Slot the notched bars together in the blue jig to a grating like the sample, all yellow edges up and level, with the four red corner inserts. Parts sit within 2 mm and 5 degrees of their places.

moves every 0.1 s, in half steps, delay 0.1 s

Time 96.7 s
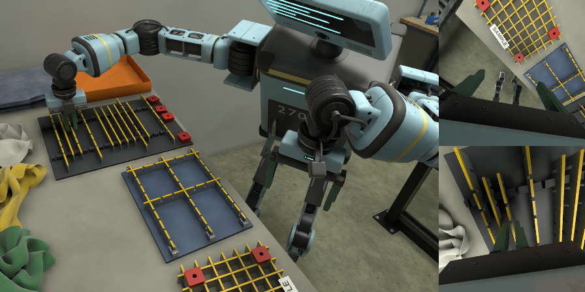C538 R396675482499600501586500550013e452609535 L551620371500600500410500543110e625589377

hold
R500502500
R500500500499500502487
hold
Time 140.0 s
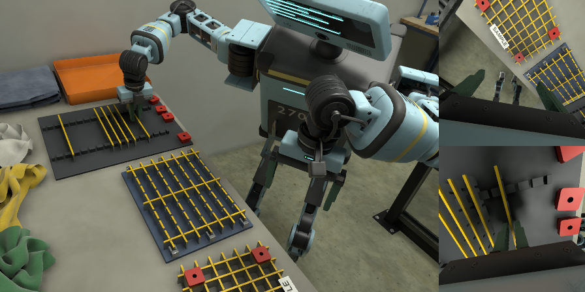C538 R444676508499600501586501551004e479601574 L551620371500600500410500543110e625589377

hold
R500496500
R500474500
R501452498e508502507
R508448486498490499500e503506503
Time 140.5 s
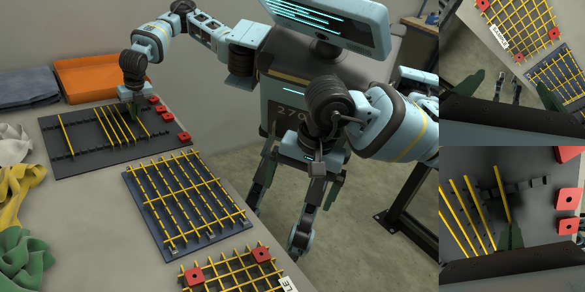C538 R444672508499600502586500551003e480601575 L551620371500600500410500543110e625589377

R515458472498480499500
R521476457500472500500
R524488447502466501500
R526496443500464500500
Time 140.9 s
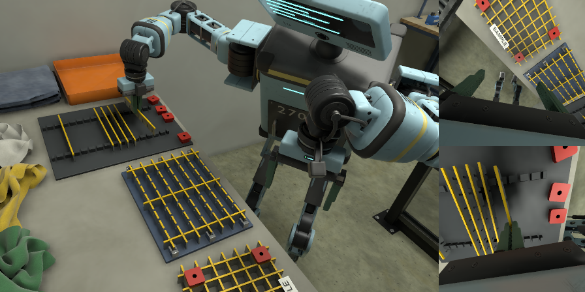C538 R447664501498600501576501565003e475601571 L551620371500600500410500543110e625589377

R528496444500464500500
R530498445500464500500
R528498444498464499500
R528498444498464499500
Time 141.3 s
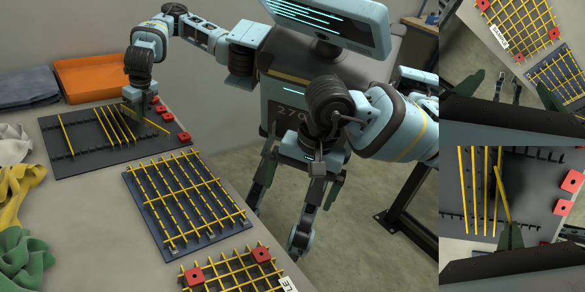C538 R453664489498600501556500583003e468602563 L551620371500600500410500543110e625589377

R528500444500464500500
R528500444500464500500
R528498442500462500500
R528498444500464500500
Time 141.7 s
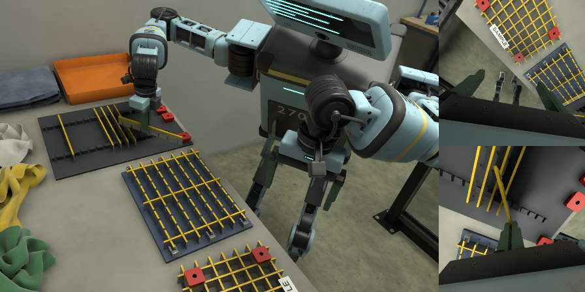C538 R459664476498600500530501595003e460605552 L551620371500600500410500543110e625589377

R528498444500464500500
R528498444500464500500
R528498444500464500500
R528500444500464500500
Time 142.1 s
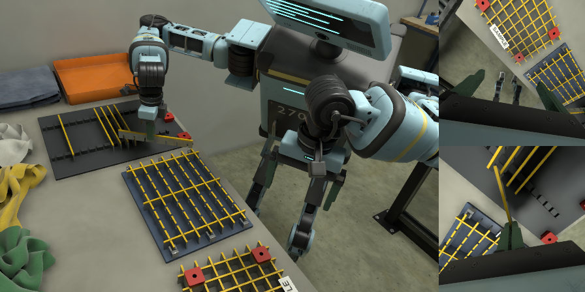C538 R465664464498600500503500600003e453608539 L551620371500600500410500543110e625589377

R528500444500464500500
R528500444498464499500e484508436
R528498444498464499500e487502433
R528498444500464500500e490506432
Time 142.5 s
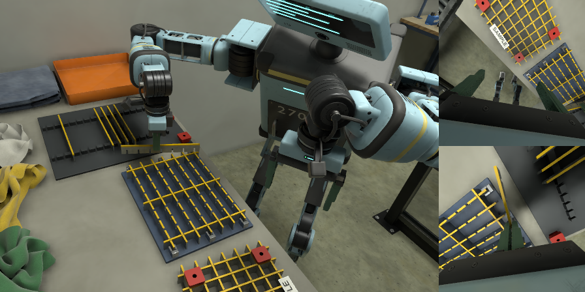C538 R471664451499600499475501597003e449610524 L551620371500600500410500543110e625589377

R527502446500466500500e493512435
R523506455500472500500e496510449
R517508466500478500500e497508463
R509506482500488500500e499504480
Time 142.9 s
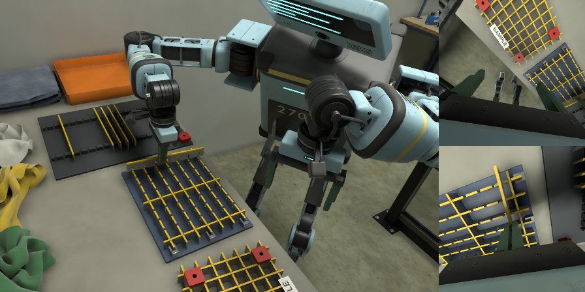C538 R477665441499600499453500588003e448612512 L551620371500600500410500543110e625588377

R504502495500496500500e500502496
Re499500502
hold
hold
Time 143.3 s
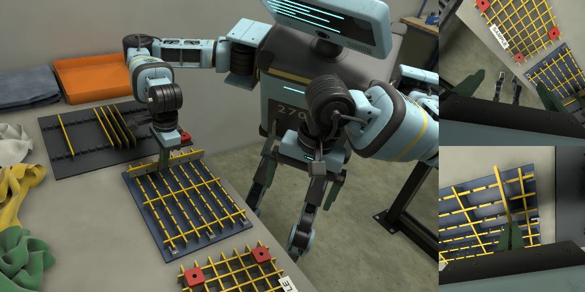C538 R478666439499600499450500586003e448613511 L551620371500600500410500543110e625589377

hold
hold
R500502504
R502504507501500498500
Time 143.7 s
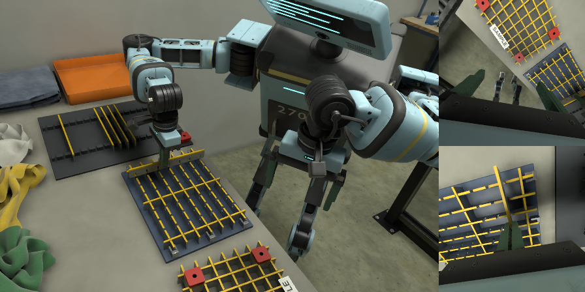C538 R478666440499600499450500586003e448613512 L551620371500600500410500543110e625588377

R502508505
R501510503
R500518500
R500526500
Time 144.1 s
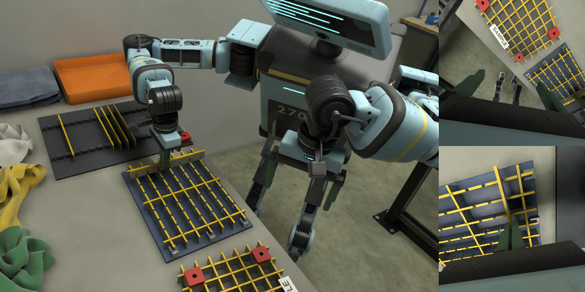C538 R478669440500600499450500586003e448613512 L551620371500600500410500543110e625588377

R500528500
R500524500
R500520500
R500514500
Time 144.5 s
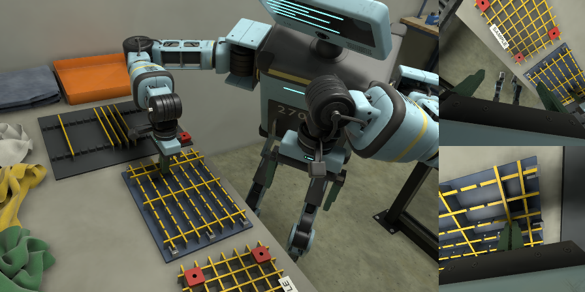C538 R478675440500600499450501586003e448615512 L551620371500600500410500543110e625589377

R500506500
hold
hold
R500500500
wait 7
R500498500500500500514
R500500500500500500510
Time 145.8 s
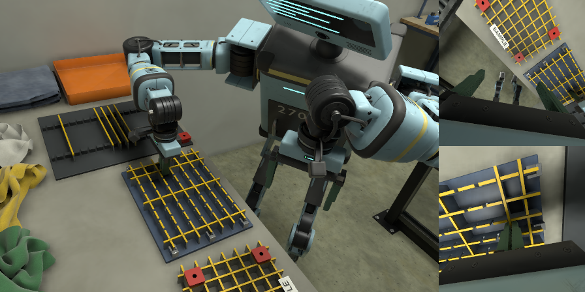C538 R478675440499600499450501586006e448615512 L551620371500600500410500543110e625589377

hold
R499486502
R499462502500502500500
R490458515500512500500
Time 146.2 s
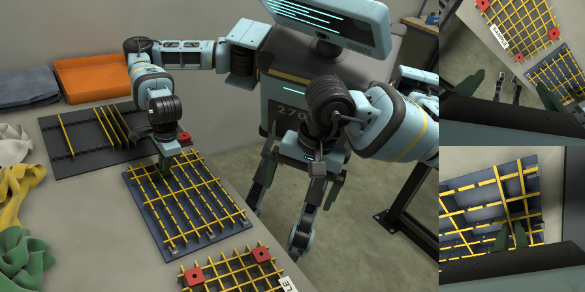C538 R478673440499600499450501586013e448614513 L551620371500600500410500543110e625589377

R475474538501526498500
R464488550501536498500
R460494553500538500500
R460498553502538501500
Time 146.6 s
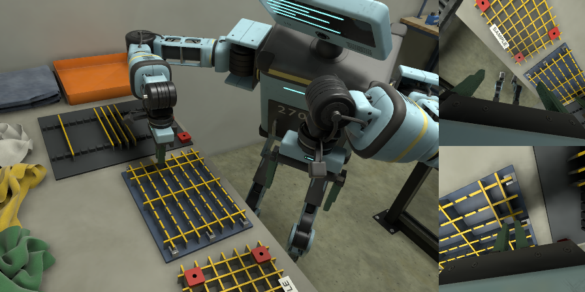C538 R472668449500600499469501595013e450611525 L551620371500600500410500543110e625589377

R462500554502538501500
R462500554500538500500
R460500553500538500500
R460500555500538500500
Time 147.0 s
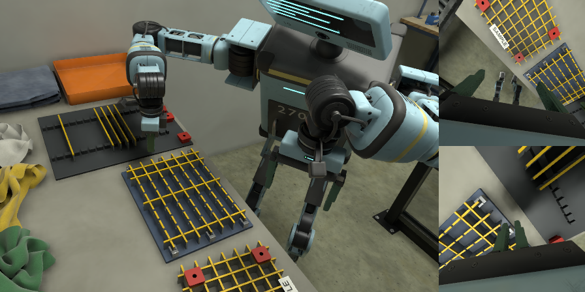C538 R463667460499600500497500600013e453608539 L551620371500600500410500543110e625589377

R460500553500538500500
R460500553500538500500
R462500554500538500500
R462500554500538500500e527490547
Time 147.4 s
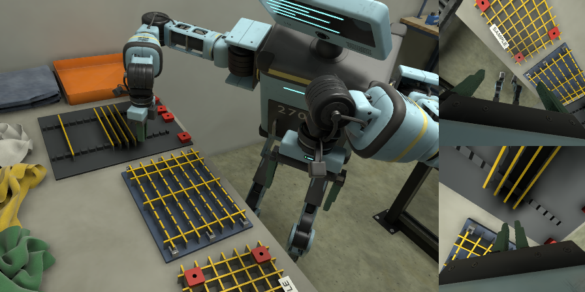C538 R455667472499600500526501596013e459604551 L551620371500600500410500543110e625589377

R460500555502538501500e527494547
R460500553500538500500
R460500553500538500500
R462502554500538500500
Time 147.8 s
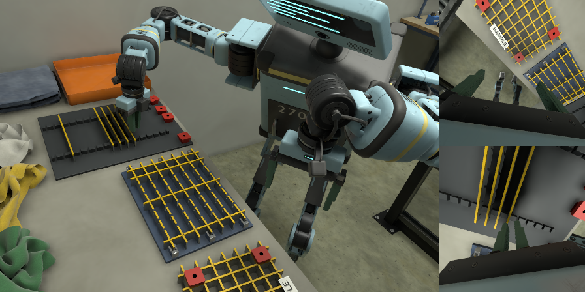C538 R446667484499600500553500585013e465602560 L551620371500600500410500543110e625588377

R462500554500538500500
R462500554500538500500
R460502553502538501500e522498526
R464504550502534501500
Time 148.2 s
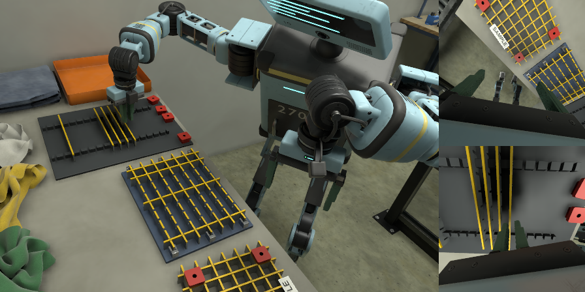C538 R438667496499600500575500566013e470600566 L551620371500600500410500543110e625589377

R469504542500528500500
R481504527500520500500
R492502510
hold
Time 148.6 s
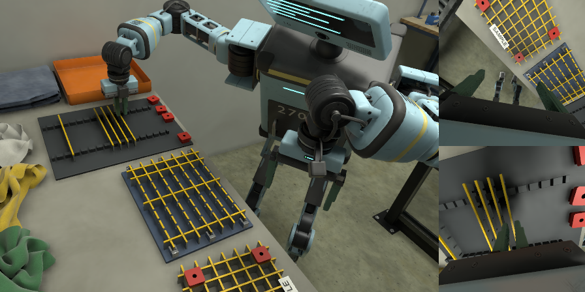C538 R432668504499600501586500551013e473600568 L551620371500600500410500543110e625589377

R500500500
hold
R504510495
R507524488
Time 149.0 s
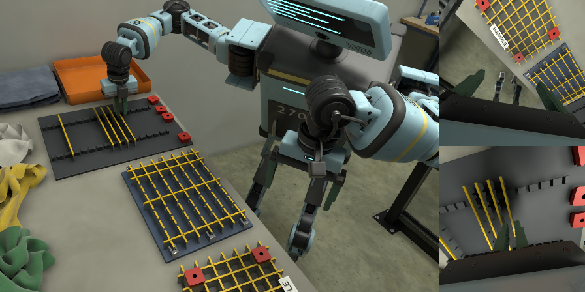C538 R432669504499600501586500551013e472600568 L551620371500600500410500543110e625589377

R507532488
R502530494
R501522498
R500510500
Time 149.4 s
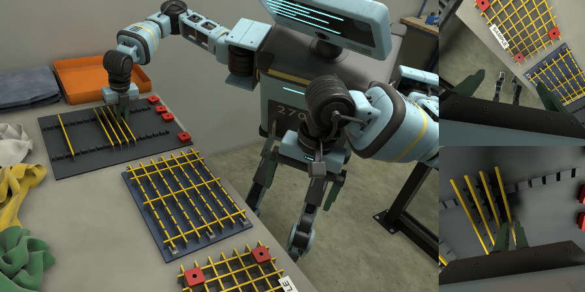C538 R433675502499600501586500551013e471600566 L551620371500600500410500543110e625589377

hold
R500500500
R500500500500500500487
hold
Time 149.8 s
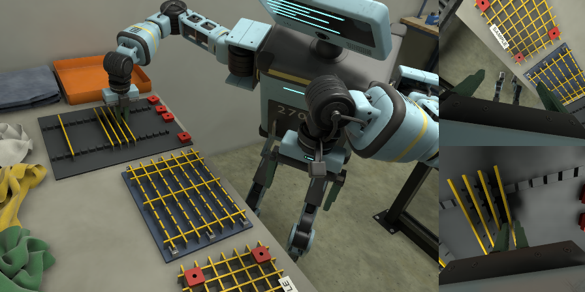C538 R433676502499600501586500551006e471600566 L551620371500600500410500543110e625589377

hold
hold
R500494500
R500472500
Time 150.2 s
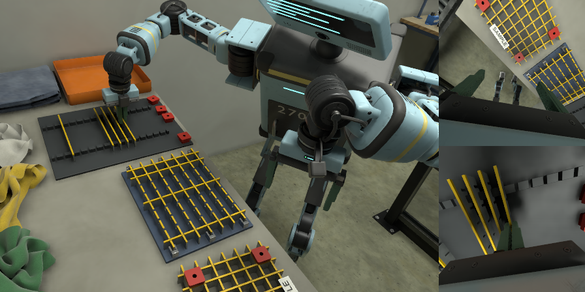C538 R433675502499600501586500551003e471600566 L551620371500600500410500543110e625589377

R503450497500498500500e506502507
R513448483500488500500
R521458467500478500500
R530476454500470500500
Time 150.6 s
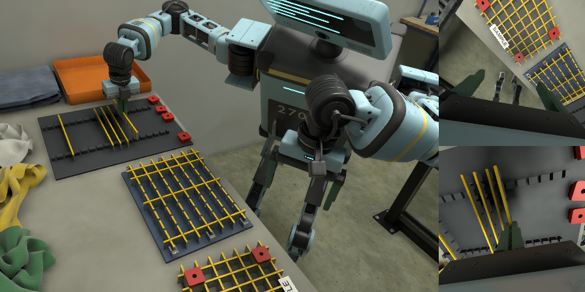C538 R436665499499600501581500558003e471600566 L551620371500600500410500543110e625588377

R538488446500466500500
R540496445500464500500
R541498443500462500500
R541498443500464500500
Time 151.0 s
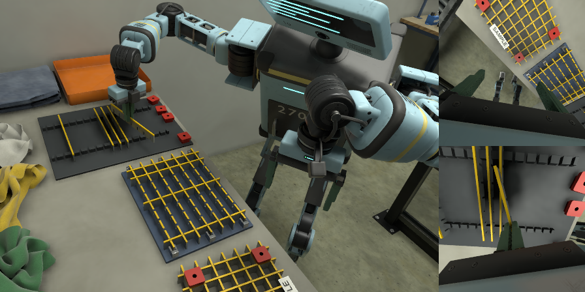C538 R444664486498600501563500578003e465601560 L551620371500600500410500543110e625588377

R541498443498464499500
R538498444498464499500
R540500445500464500500
R541500443500464500500
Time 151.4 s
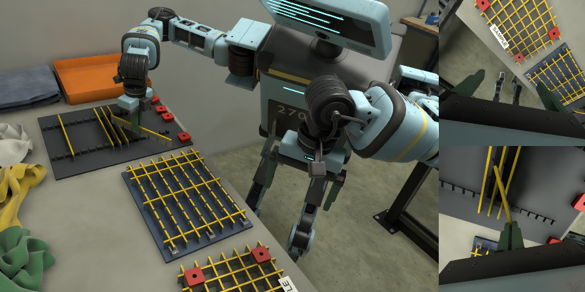C538 R453664474498600500539500592003e459604551 L551620371500600500410500543110e625588377

R541498443500462500500
R539498442500464500500
R541498443500464500500
R540500445500464500500
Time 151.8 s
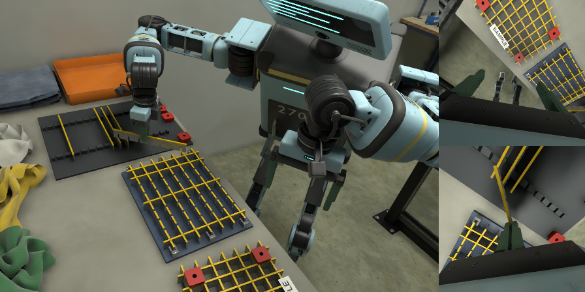C538 R462664461498600500512500599003e453608538 L551620371500600500410500543110e625588377

R540500445500464500500
R540498445499464497500
R540498445500464500500e486508430
R538500444500464500500
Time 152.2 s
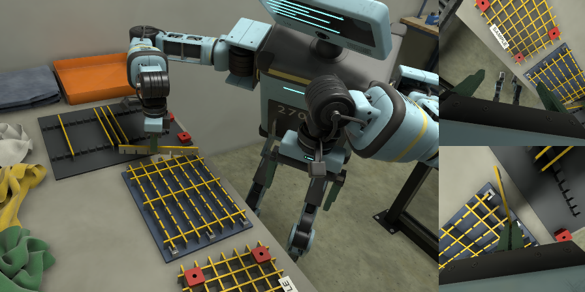C538 R471664449499600500484500599003e449611524 L551620371500600500410500543110e625589377

R539498442498464499500
R541500443498464499500
R537502448500466500500
R531506458500472500500
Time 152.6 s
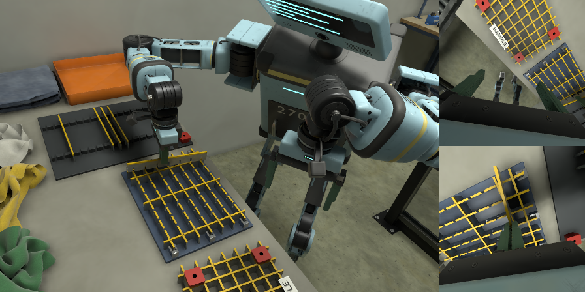C538 R479664437499600499458500591003e448614508 L551620371500600500410500543110e625589377

R522508470500480500500
R512504485500490500500
hold
R500500500
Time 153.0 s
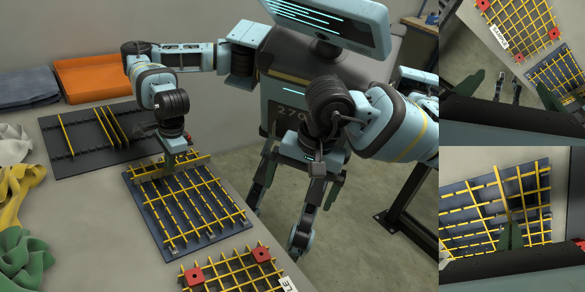C538 R482666433499600499449500586003e449615503 L551620371500600500410500543110e625589377

hold
hold
R500508500
R500518500
R500526500501498498500
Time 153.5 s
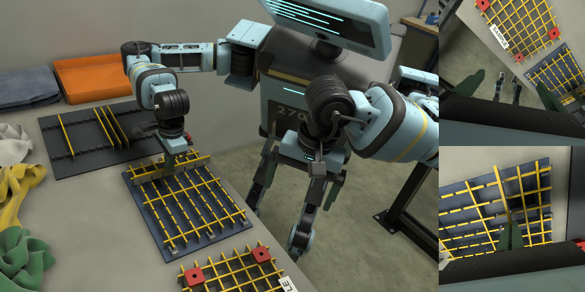C538 R482667433499600499450500586003e449616503 L551620371500600500410500543110e625589377

R500528500
R500528500500500500500
R499524502
R500520500
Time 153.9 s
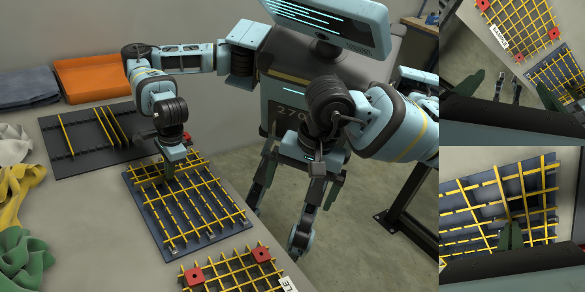C538 R482673433499600499449500586003e449618503 L551620371500600500410500543110e625589377

R500512500
R500506500
hold
hold
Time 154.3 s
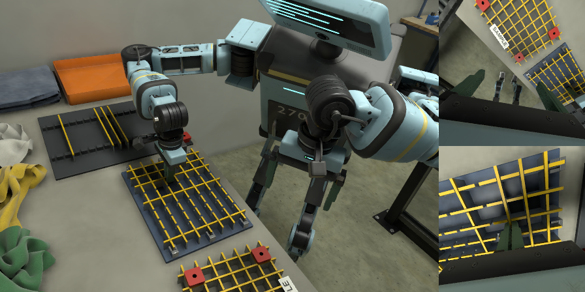C538 R482675433499600499449500586003e449618503 L552620371500600500410500543110e625589377

R500500500
hold
hold
hold
R500498500
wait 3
R500500500500500500515
R500500500500500500510
hold
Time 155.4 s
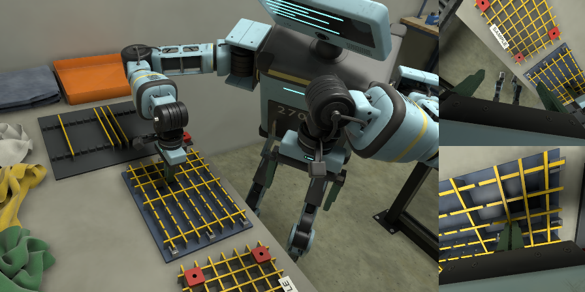C538 R482675433499600499449500586016e449618503 L551620371500600500410500543110e625589377

hold
hold
R499484502500502500500
R499462504500504500500
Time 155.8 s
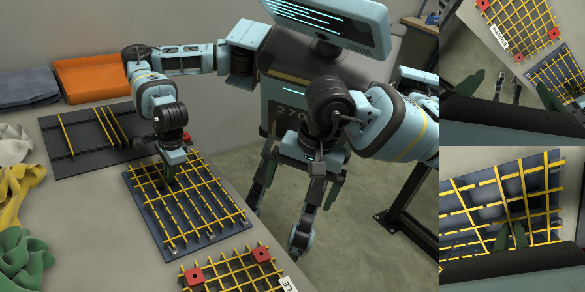C538 R482674433499600499450500586013e449618503 L551620371500600500410500543110e625589377

R484460520500514500500
R467474541500528500500
R456488554500536500500
R453496557500538500500
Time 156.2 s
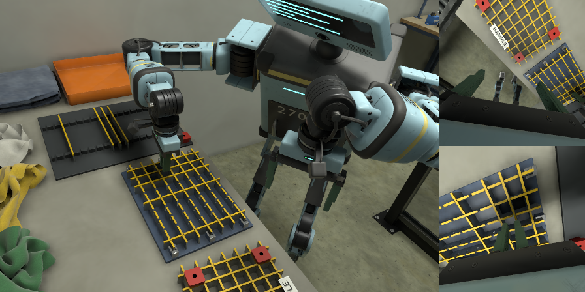C538 R476668441499600499466500594013e448615513 L551620371500600500410500543110e625589377

R453498557500538500500
R452498559500538500500
R452500559500538500500
R452500559500538500500
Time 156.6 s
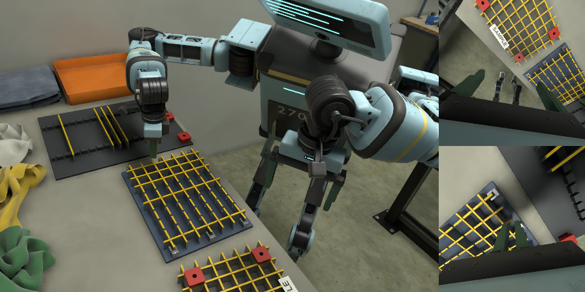C538 R465667453499600499495501600013e450611530 L551620371500600500410500543110e625589377

R455500558501538498500
R453500557501538498500
R453500557502538501500
R453500557500538500500
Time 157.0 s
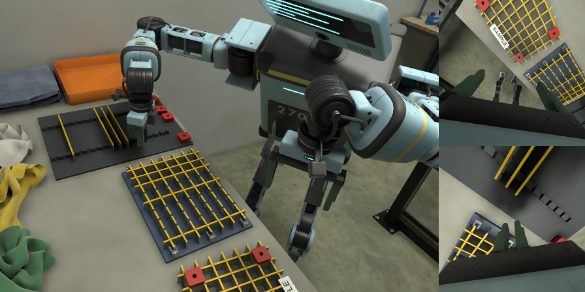C538 R455667466499600500524500597013e455607543 L551620371500600500410500543110e625589377

R453500557500538500500
R453500557500538500500e524490543
R453500557502538501500e525494546
R455500558500538500500
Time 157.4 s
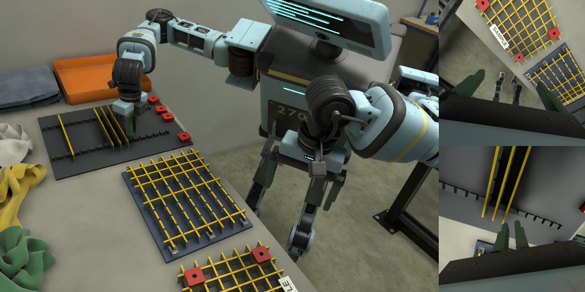C538 R445667479499600500551500586013e461604554 L551620371500600500410500543110e625589377

R455502558500538500500
R452502559502538501500
R453500557502538501500
R453500557500538500500
